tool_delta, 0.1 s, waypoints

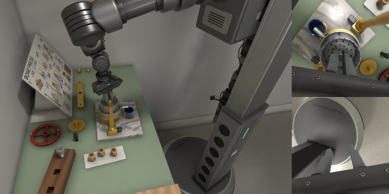R 526 1049 983, -21 97 -11, 42 19 89, 40. L -129 690 729, 13 98 -15, -74 0 -67, 11. Base. Camera 1572, 4 66 75, 100 -6 0

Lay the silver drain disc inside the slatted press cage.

R500500501 L497500516500501500489
